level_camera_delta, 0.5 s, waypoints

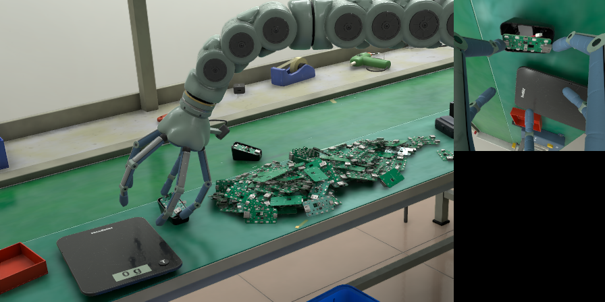R -176 493 1080, -48 88 2, -25 -11 -96, 112, tips 0 -63 191, 59 -19 191, 36 50 191, -36 50 191, -59 -19 191. Camera 549, -3 35 94, 100 8 0

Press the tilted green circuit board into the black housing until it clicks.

R501493498500500500495t500504500i497501500m498497500r502497500l503501500
